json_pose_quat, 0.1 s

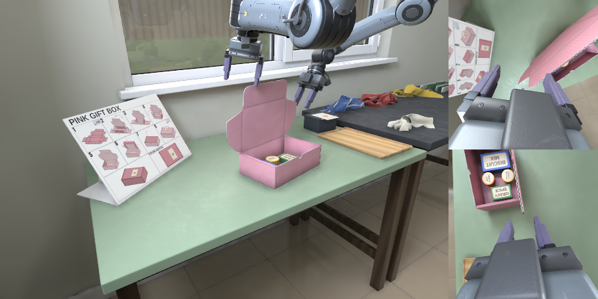R 533 -214 198, 8 50 -86, 100 -1 9, 44. L 562 88 332, 26 -1 -97, -81 -54 -21, 93. Base. Camera -114 706 446, 73 -57 -37, -63 -77 -6
{"right": {"position": [0.533, -0.214, 0.198], "rotation": [0.151, -0.676, -0.689, -0.215], "gripper": 0.044}, "left": {"position": [0.562, 0.088, 0.332], "rotation": [0.060, -0.869, 0.477, -0.117], "gripper": 0.093}, "base": [0.000, 0.000, 0.000]}

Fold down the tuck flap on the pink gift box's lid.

{"right": {"position": [0.532, -0.215, 0.197]}, "left": {"position": [0.543, 0.083, 0.316], "rotation": [0.069, -0.844, 0.521, -0.110], "gripper": 0.094}}
